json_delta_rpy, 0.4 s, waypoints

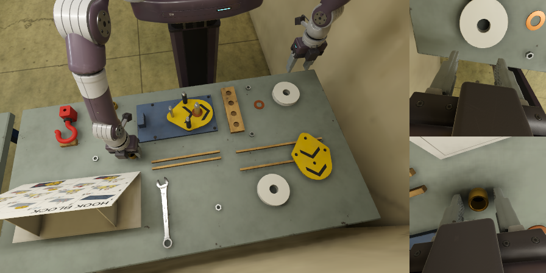R 474 -318 20, -1 1 -100, -13 -99 0, 48. L 275 340 148, 0 0 -100, 0 -100 0, 56. Base. Camera 788 -87 816, -39 6 -92, 15 99 0

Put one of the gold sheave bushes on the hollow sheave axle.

{"right": {"position": {"x": -0.1, "y": 0.7, "z": 0.0}, "grip": 0.08}, "left": {"position": {"x": 0.2, "y": 0.0, "z": -0.1}}}
